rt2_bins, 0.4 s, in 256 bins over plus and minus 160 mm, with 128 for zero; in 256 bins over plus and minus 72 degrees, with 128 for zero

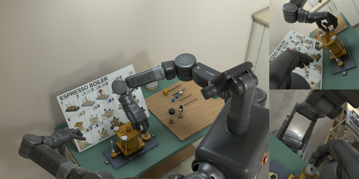R 444 -83 157, -4 2 -100, -96 27 5, 26, tips 15 26 124, 23 67 125, 7 68 125, -10 40 66, -21 39 60. L 597 195 208, -4 -28 -96, 10 95 -28, 96, tips 15 12 123, 21 -106 124, 4 -106 125, -13 -107 122, -28 -104 102. Base. Camera -147 727 1281, 45 -60 -66, -83 -56 -6

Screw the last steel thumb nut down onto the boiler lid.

0 128 128 128 128 128 131 186 128 128 128 128 128 128 128 128 128 128 128 128 128 128 128 128 128 128 128 128 128 0 128 128 128 128 128 128 128 128 128 128 128 128 128 128 128 128 128 128
